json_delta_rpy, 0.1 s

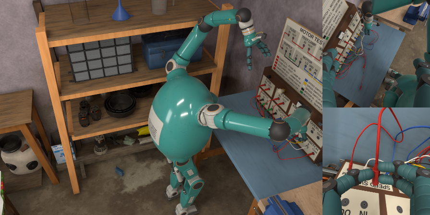R 488 -389 177, 20 7 -98, -30 95 1, 5, tips 0 -12 130, 12 10 130, -12 10 131. L 283 -175 612, 26 -45 -85, -93 -34 -11, 126, tips 0 75 145, 12 -74 147, -12 -74 147. Base. Camera -621 -1097 1350, 29 70 -66, 92 -38 0

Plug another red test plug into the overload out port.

{"right": {"position": {"x": 16.8, "y": -11.4, "z": -0.6}, "rotation": {"roll": -0.2, "pitch": -0.2, "yaw": -4.3}, "grip": 0.00, "thumb": {"thumb_x": 0.0, "thumb_y": 1.0, "thumb_z": -1.6}, "index": {"index_x": 0.0, "index_y": -1.9, "index_z": -1.6}, "middle": {"middle_x": 0.0, "middle_y": -1.0, "middle_z": -0.7}}}
